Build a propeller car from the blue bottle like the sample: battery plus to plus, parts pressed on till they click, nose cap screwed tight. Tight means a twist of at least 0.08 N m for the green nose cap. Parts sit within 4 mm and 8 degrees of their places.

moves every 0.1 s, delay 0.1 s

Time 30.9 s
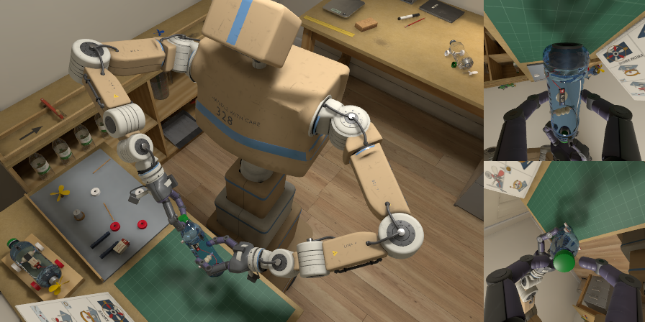C552 R461717365545578456491553584041t500471630i500529631e402647443 L474738353414540530460480411044t500532645i500471646e587688342

hold
hold
hold
R499498501t500507500i500495500
R498497501500500499500
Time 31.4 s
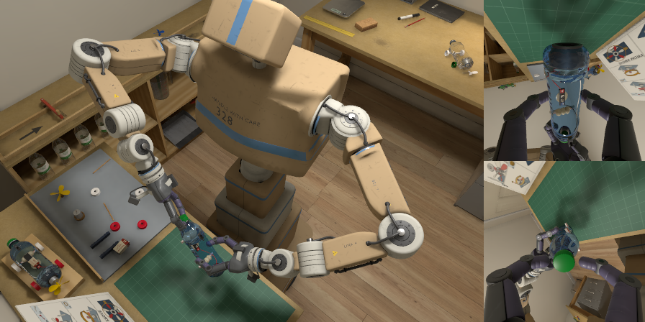C552 R461717365545578457483555582041t500471630i500528631e402647443 L474738353414540530460480411044t500532645i500471646e587688342

Ri500495500
R499498502500500499500i500495500
Ri500495500
Rt500501500i500495500
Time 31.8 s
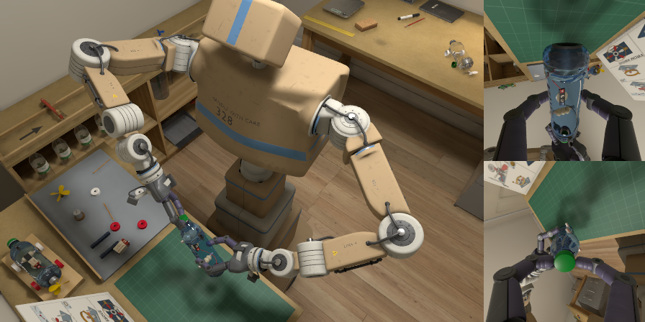C552 R461716365546578457484555582028t500477630i500523631e402647444 L474738353414540530460480411044t500532645i500471646e587688342

Rt500500499i500496498
Rt500506496i500488493
Rt500512493i500480488
Rt500514493i500480488
Rt500515493i500478488
Ri500478489
R500498502500502499500
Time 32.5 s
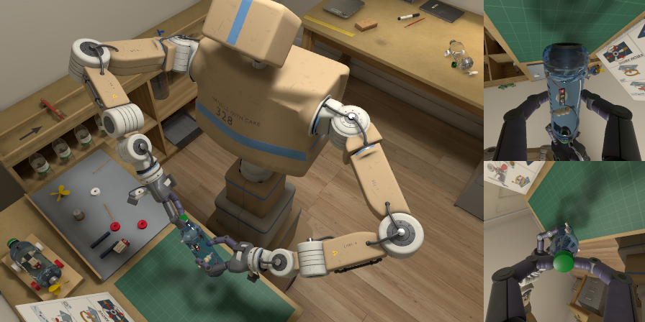C552 R461717365546578457484555582024t500479629i500519629e402647444 L474738353414540530460480411044t500532645i500471646e587688342

R500499502505509495500
R500499502511517490500
R500499501517527485500e499505498
R500498501520534482500
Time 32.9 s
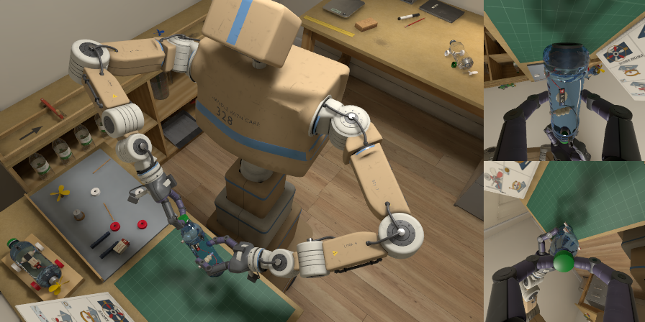C552 R461717365546578457498549587024t500479629i500519630e401648444 L474738353414540530460480411044t500532645i500471646e587688342

R501499502522538480500
R500499502523538479500
R500499501523538479500
R500499501523539478500
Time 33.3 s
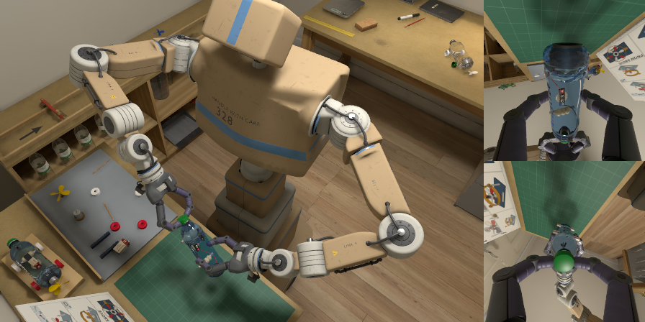C552 R461716365546578457551516584024t500479629i500519630e400652443 L474738353414540530460480411044t500532645i500471646e587688342

R500499501524540478500
R500499501525542477500e499510497
R500499501525541478500
R500499501524540478500
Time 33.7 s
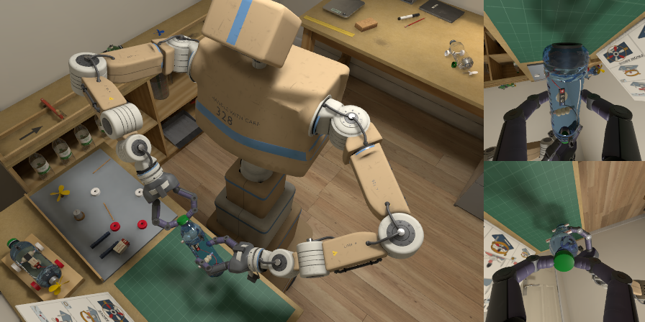C552 R461716365546577457586472542024t500479629i500519630e399656442 L474738353414540530460480411044t500532645i500471646e587688342

R500499501523538479500
R500499501523538479500
R501499501520532482500
R501500502515525486500
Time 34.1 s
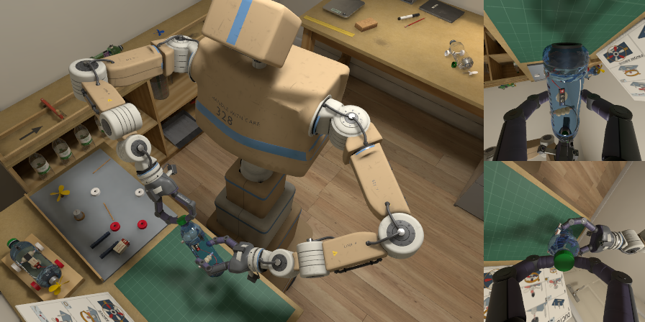C552 R461716365546577457582444488024t500479629i500519630e399661441 L474738353414540530460480411044t500532645i500471646e587687342

R500499502508515492500
R500499501503506497500
R500499501
hold
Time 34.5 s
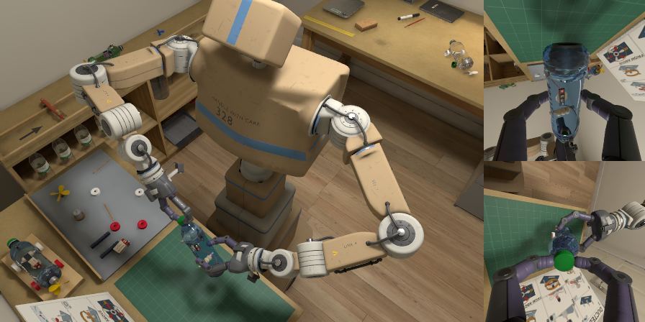C552 R461716365546577456563437455024t500479629i500520630e398663441 L474738353414540530459481411044t500532645i500471646e587687342

R500499502501501499500
R500499502503505497500
R500499501506510495500i500477486
R500499501507512493500
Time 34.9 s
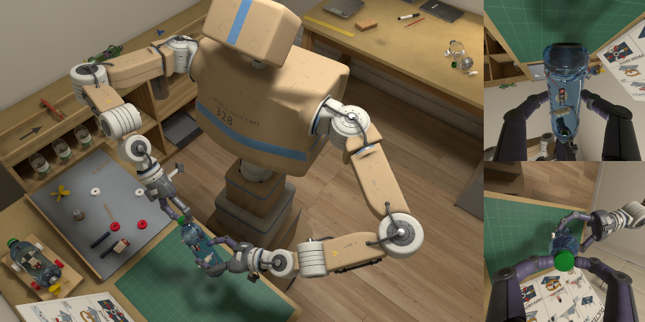C552 R461716365546578457561437452024t500479629i500520630e399663441 L474738353414540530459481411044t500532645i500471646e587687342

R500499501507512493500
hold
R500499502502503498500
hold
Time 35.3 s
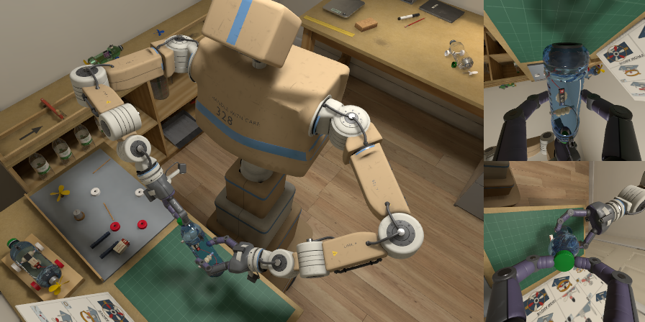C552 R461716364546578457549437439024t500479629i500520630e399664440 L474738353414540530459481411044t500532645i500471646e587687342

hold
R500499501t500511495i500482491
Rt500504498i500493497
R500499501500501500500t500499500i500501500
Rt500497500i500503500e502497499
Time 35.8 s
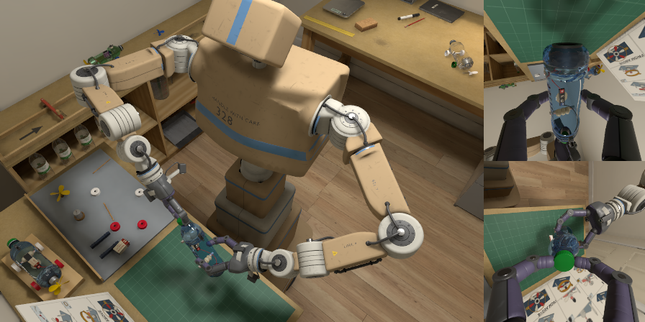C552 R461716364546578457548437438025t500478629i500520631e399664440 L474738353414540531459481411044t500532645i500471646e587687342

R500499502t500495501i500505500
Rt500493501i500507499
Rt500496501i500505500
Rt500499500
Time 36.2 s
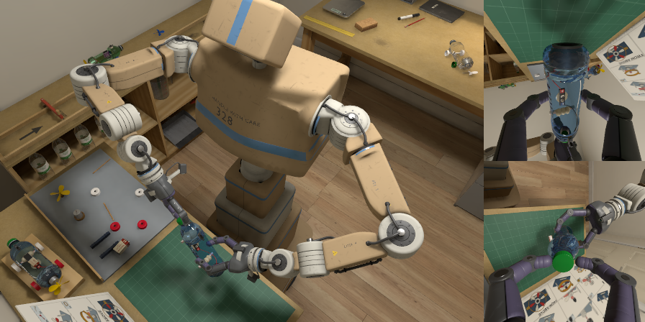C552 R461717364546578457547437438032t500474630i500523631e399663441 L474738353414540530460480411044t500532645i500471646e587688342

hold
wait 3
R495491507
R489484512
R479483521500500502500 L500498502503499499500
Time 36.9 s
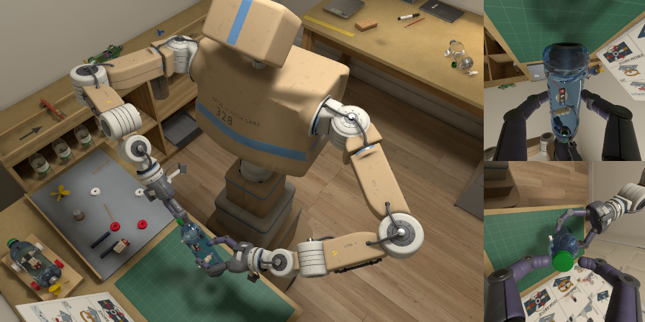C552 R461716365546578457547437438039t500472630i500527631e398663441 L474738353414540530460480411044t500532645i500471646e587688342

R473490529500499505500 L499497503508497497500
R468501534500499508500 L499496504521492492500
R465510537500499509500 L498495505533487487500
R462517540500499510500e480500534 L498495505542483483500e495500498
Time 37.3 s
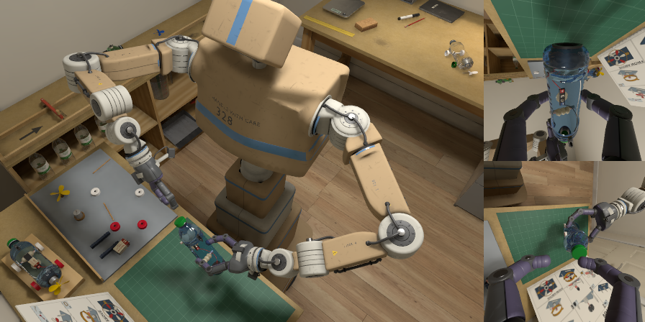C552 R450712375541580457551440439039t500472630i500527631e392660451 L474737354414541531464495407044t500532645i500471646e587688342

R461519543501499511500 L498495506546481481500e493499498
R461518543501499512500 L498494507546481480500
R461519543501499512500 L499494507544481481500
R460520543502499512500 L499494506545480480500
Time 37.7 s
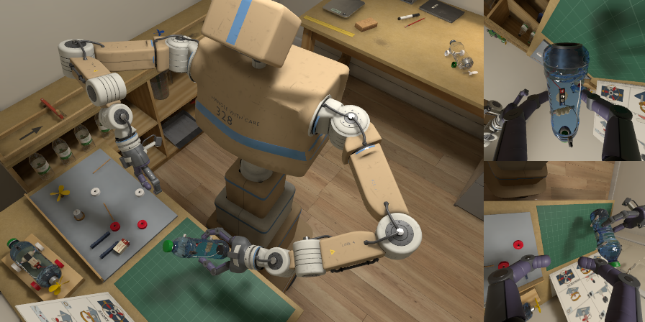C552 R437719390531585457559447439039t500472630i500527631e384661466 L473736355416542535489550414044t500532645i500471646e585688342

R461519542502499512500 L499494506545480479500
R464518539502499511500 L498494505546480478500
R467518536502499510500 L498494505545479477500e492500498
R470519533502499509500 L499494506543480477500e492500498
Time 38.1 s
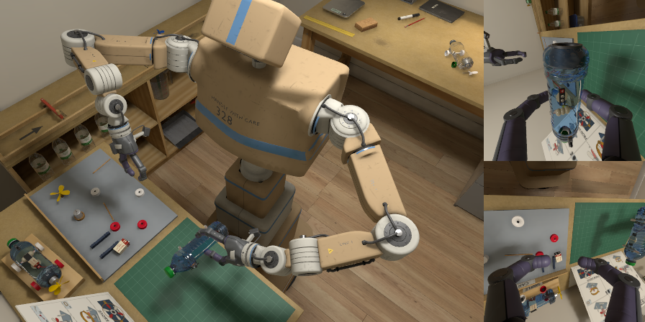C552 R418728409516590459569460439039t500472630i500527631e380664483 L473734358420544540535589471044t500532645i500471646e584690342

R470520532502499509500 L499494506541480478500e493502499
R471520532502499509500 L499495505535483481500e493502499
R472520532502499509500 L499496504529486484500
R472521532502499509500 L500497502517492490500
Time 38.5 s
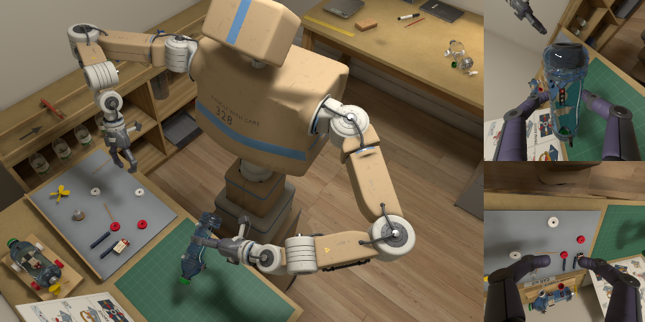C552 R405737423505592462574471439039t500472630i500527631e379669497 L472732360423546544561573532044t500532645i500471646e582690341

R472521531502499509500 L501498501
R471521531502499509500 L501498501501499499500
R472520530502500508500
R473519530502500508500
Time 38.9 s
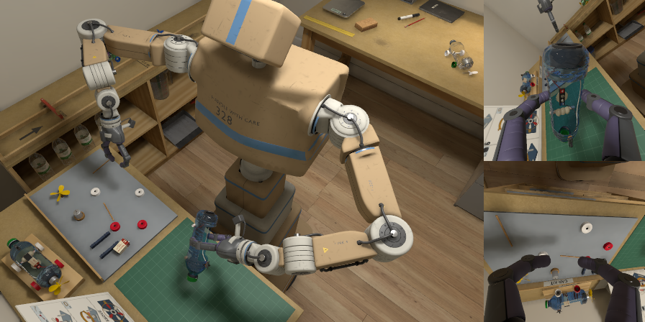C552 R393746436494593464578482440039t500472630i500527631e382674511 L472732361424546545564561547044t500532645i500471646e581690341

R474519529502499508500
R474519529502499508500 L502499500
R473520529502499509500
R476517527502500508500
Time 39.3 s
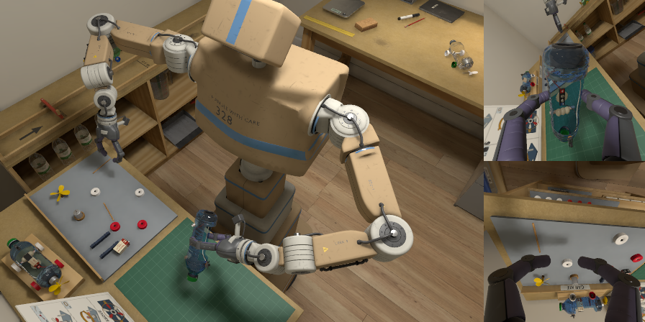C552 R382754448485593467580492441039t500472630i500527631e387676522 L472732361424546545564561547044t500532645i500471646e581690341

R482513521501500506500
R490507512
hold
R501498500500500501500
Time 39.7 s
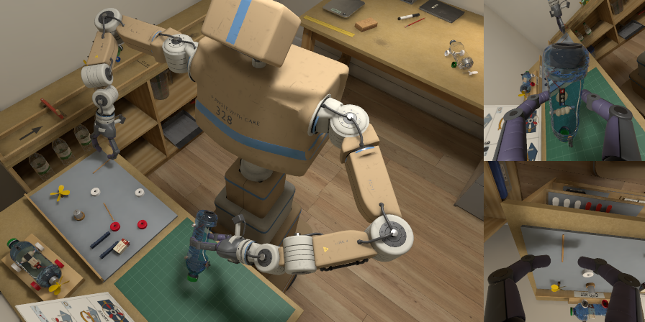C552 R374761456478592469581499441039t500472630i500527631e391676529 L472732361424546545564561547044t500532645i500471646e581690341

R502498500
hold
L501499501
hold
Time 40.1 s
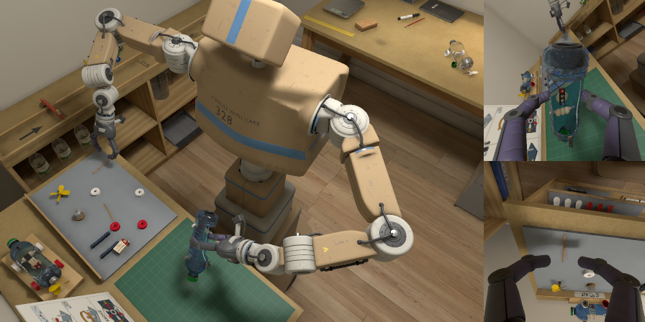C552 R374761456477592469581500441039t500472630i500527631e391676529 L472732361424546545564561547044t500532645i500471646e581690341

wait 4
R502498499 L503498499
R503498499
hold
hold
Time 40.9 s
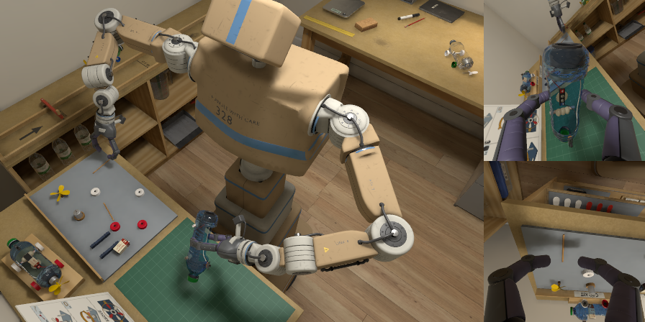C552 R374761456477592469581500441039t500472630i500527631e390676529 L472732360424546545564561547044t500532645i500471646e581690341

hold
R499503498t500506500i500490500 L502499501
R496509495i500489500
R494514492t500505500i500493500
R493516491i500495500 L501499500
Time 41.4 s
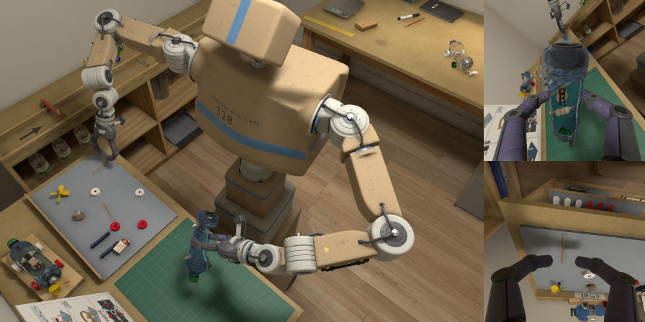C552 R373763455477592469581500441028t500476630i500521631e389677528 L472732360423546545564561547044t500532645i500471646e581690341

R495514492t500501500
R497512494t500502500
R498509496t500504500
R499507498t500500499
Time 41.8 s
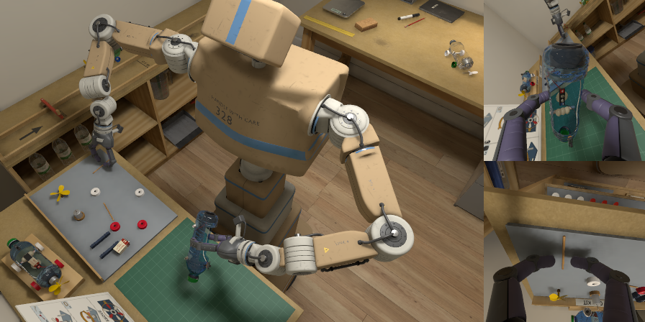C552 R370769452477592469581500441021t500479630i500516631e387678523 L472732360424546545564561547044t500532645i500471646e581690341

R500503499t500503498i500495497
Rt500505497i500490495
Rt500509496i500486493
Rt500501502i500504502
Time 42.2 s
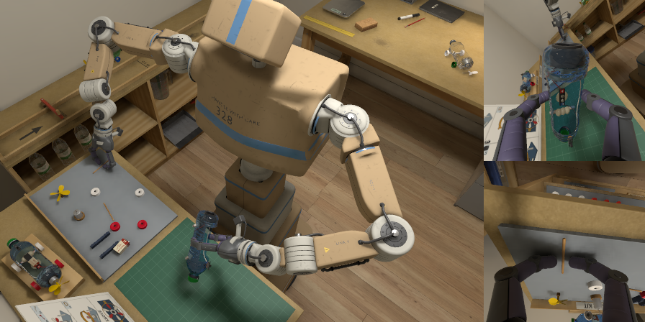C552 R370771451477592469581500441012t500483628i500512628e386679521 L472732360423546545564561547044t500532645i500471646e581690341

hold
Ri500510505
Rt500497502
hold
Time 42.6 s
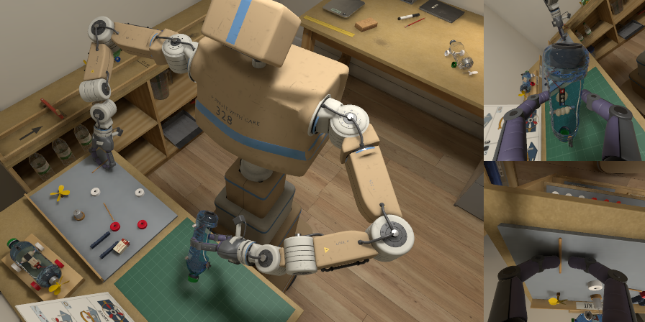C552 R370771451477592469581500441011t500486629i500513629e386679521 L472732360424546545564561547044t500532645i500471646e581690341

Rt500497502i500502501
R501499501
R502494503i500502501
R503487505i500502501
R505480507i500501500
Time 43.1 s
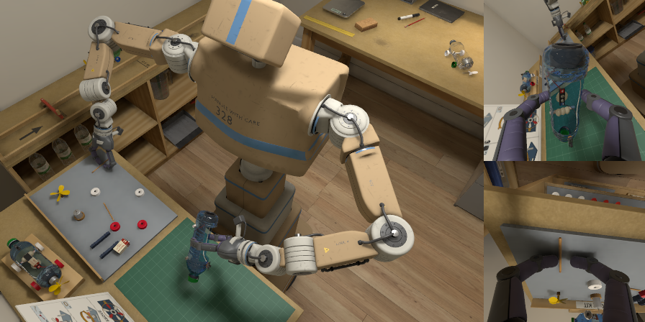C552 R370770452477592469581500441017t500483631i500516631e386679522 L472732360424546545564561547044t500532645i500471646e581690341

R507477508t500501499i500499500
R506479507i500499500
R505482505
R503489503
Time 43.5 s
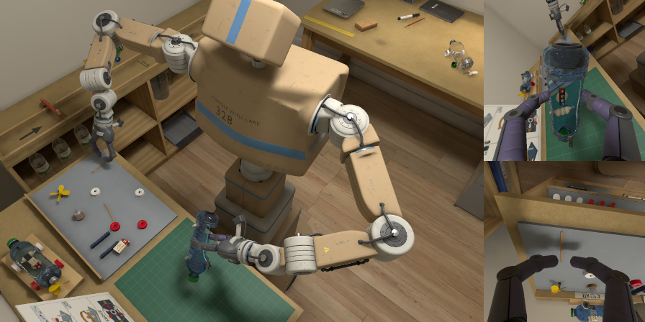C552 R372762454477592469581500441016t500483630i500516631e389677527 L472732360423546545564561547044t500532645i500471646e581690341

hold
hold
hold
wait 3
R499504499
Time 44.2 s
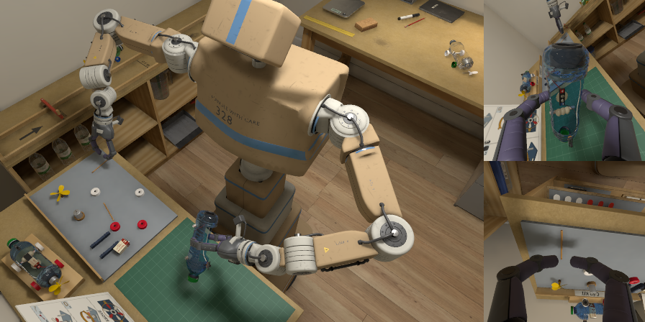C552 R372760455477592469581500441016t500483630i500516631e389676528 L472732360424546545564561547044t500532645i500471646e581690341

R497510497
R494516496499499500500
R493518495499499501500
R494516496
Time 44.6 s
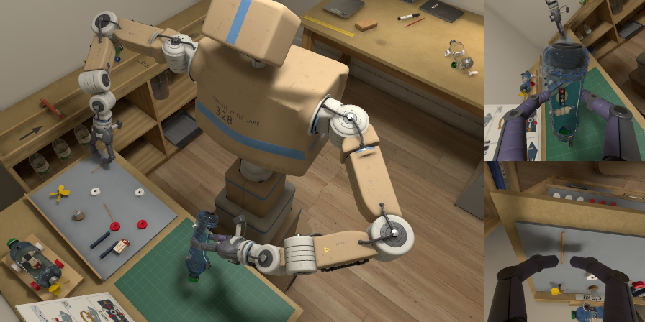C552 R370766453478592468581499441016t500483630i500516631e388677526 L472732360424546545564561547044t500532645i500471646e581690341

R496513496
R498509496
R499507498
R500503499
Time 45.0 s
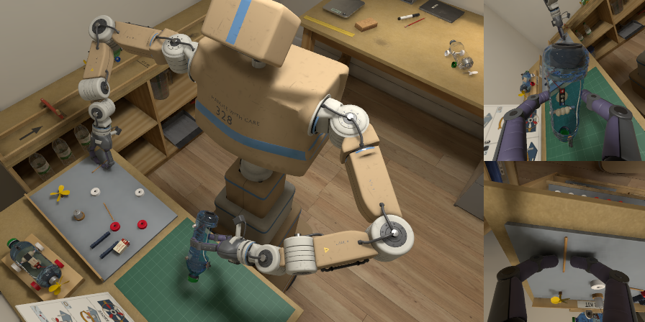C552 R368771451477592468581500442015t500484629i500515630e387679523 L472732360424546545564561547044t500532645i500471646e581690341

R501502500i500501501
hold
Rt500500502
Ri500502502
hold
Rt500499503i500502503
hold
Rt500498503
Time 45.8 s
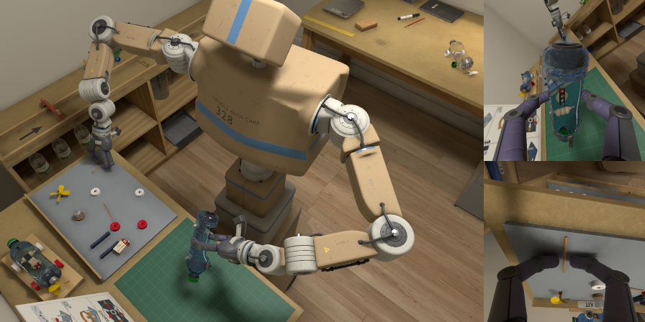C552 R368771451477592468581500441014t500484629i500515630e386679522 L472732360423546545564561547044t500532645i500471646e581690341

Rt500503502i500497502
Rt500504501i500496501
R501501500i500496501
Rt500503501i500496501
R501500501i500496501
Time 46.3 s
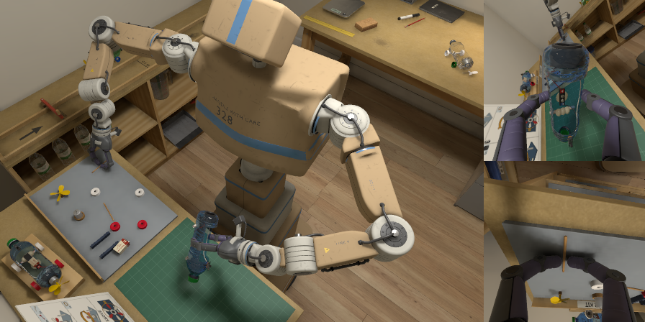C552 R368771451477592468581500441007t500488629i500512630e386679522 L472732360423546545564561547044t500532645i500471646e581690341

Rt500503501i500496501
Rt500503501i500496501
Rt500503500i500495500
Rt500503500
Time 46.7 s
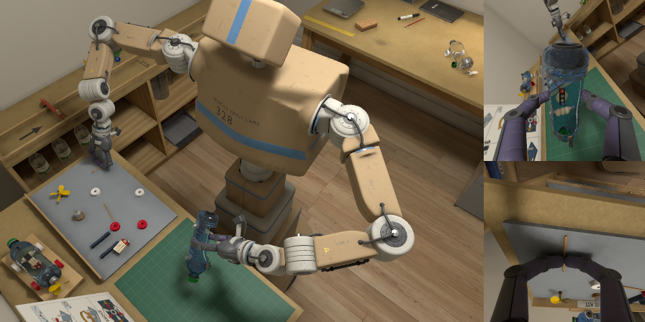C552 R368771451477592468581500442000t500492630i500507630e386679522 L472732360423546545564561547044t500532645i500471646e581690341

Rt500500499i500498499
Rt500502498i500495497
hold
hold
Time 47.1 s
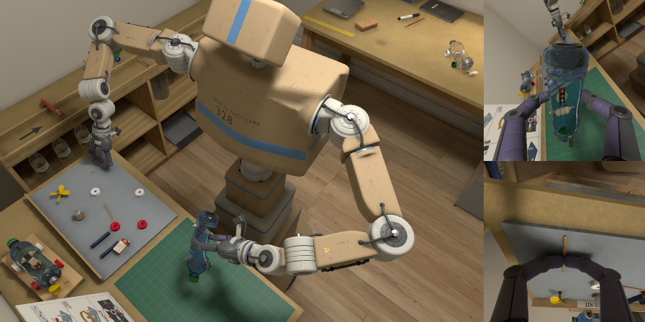C552 R368771451477592468581500442000t500491629i500507630e386679522 L472732360423546545564561547044t500532645i500471646e581690341

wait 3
R501496502
R501490502
R501480500t500502499i500496498
R503472499499502498500t500501500i500498499
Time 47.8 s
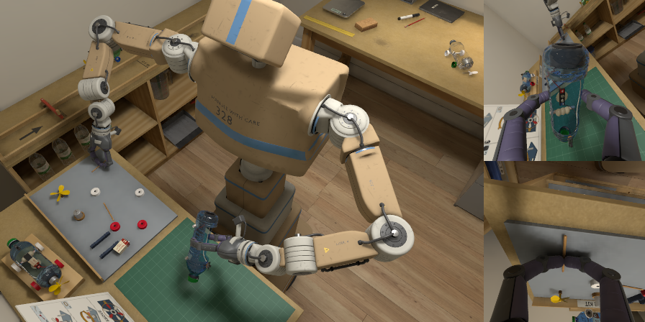C552 R368770451477592468581500442000t500491629i500507630e387679523 L472732360424546545564561547044t500532645i500471646e581690341

R508467496494509494500
R515466492489517488500
R522469486483526479500t500502499
R527474483480532472500i500497499
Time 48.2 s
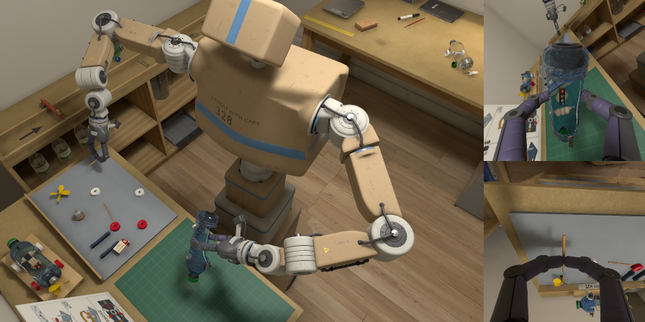C552 R370759450479591464576492435000t500491630i500507630e389676527 L472732360424546545564561547044t500532645i500471646e581690341

R530476481479534468500i500496498
R530477482481533467500t500503499
R529479482483531465500t500503498i500495497
R529482482485530463500
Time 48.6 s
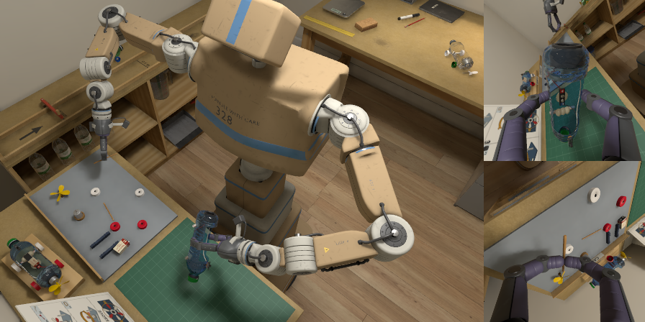C552 R382748441495583444524447419000t500491630i500507631e393675533 L472732360424546545564561547044t500532645i500471646e581690341

R529489481487527461500e503504504
R529496482488525460500
R528501482490524458500
R528503482492523457500
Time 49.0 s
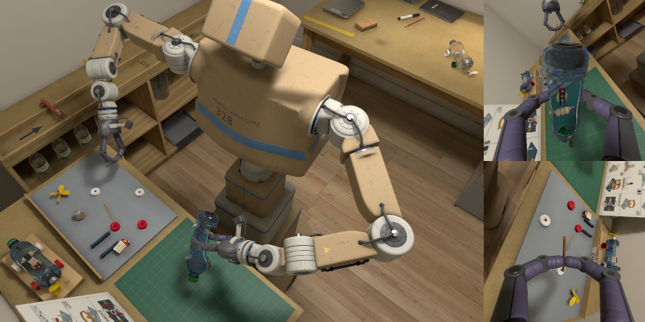C552 R394743433510569428460437434000t500492630i500507630e395676536 L472732360424546545564561547044t500532645i500471646e581691341

R529505481494521455500
R530506481495519453500
R525508484496514459500
R519511488497510469500
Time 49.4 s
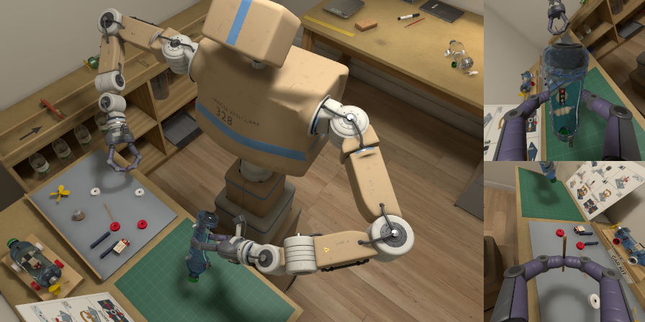C552 R406745425524550417413473458000t500492630i500507630e391678531 L472732360424546545564561547044t500532645i500471646e581690341

R512515494499505482500
R507518498499502492500i500496498
R503516501t500502499
R501513501i500497498e495505488
